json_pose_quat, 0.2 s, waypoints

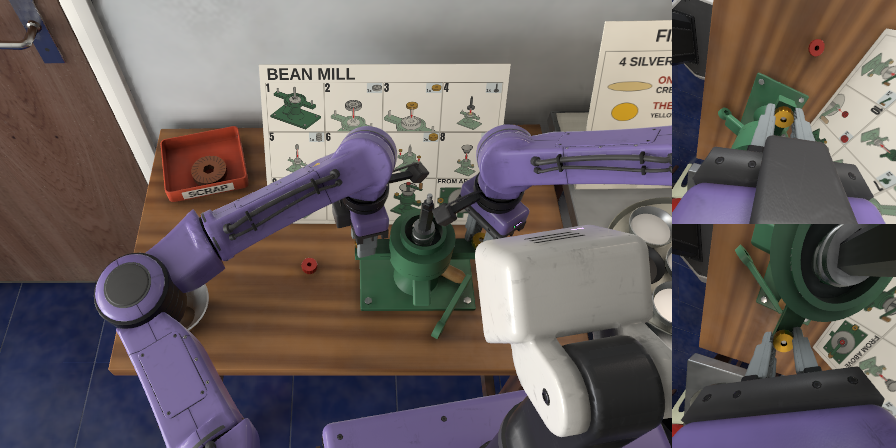R 432 -129 132, 0 0 -100, 90 44 0, 27. L 464 59 133, 0 0 -100, 100 9 0, 26. Base. Camera -34 160 979, 54 -6 -84, -16 -99 -3
{"right": {"position": [0.432, -0.129, 0.132], "rotation": [0.000, 0.530, 0.848, -0.001], "gripper": 0.027}, "left": {"position": [0.464, 0.059, 0.133], "rotation": [0.001, -0.673, -0.739, -0.002], "gripper": 0.026}, "base": [0.000, 0.000, 0.000]}

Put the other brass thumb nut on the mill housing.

{"right": {"position": [0.432, -0.128, 0.131], "rotation": [-0.004, 0.169, 0.986, 0.001], "gripper": 0.040}, "left": {"position": [0.465, 0.059, 0.132], "rotation": [0.001, -0.348, -0.938, -0.002], "gripper": 0.037}, "base": [0.001, 0.000, 0.000]}
